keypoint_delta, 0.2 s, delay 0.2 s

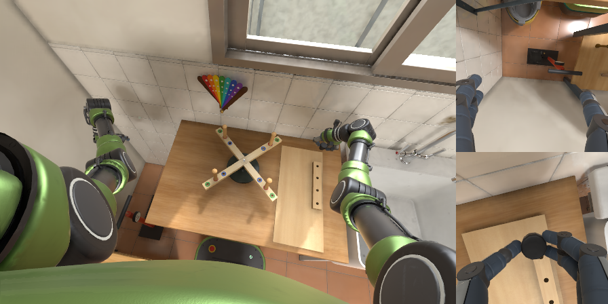R 460 869 494, 12 97 19, 94 -5 -33, 26, tips 0 -21 145, 12 22 146, -12 22 146. L -505 844 447, 0 100 0, -19 0 -98, 126, tips 0 75 145, 12 -74 147, -12 -74 147. Camera 1002, 0 88 47, 100 0 0

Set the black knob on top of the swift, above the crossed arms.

R493499499514500494486502505t500507498i500495499m500494499 L500500500
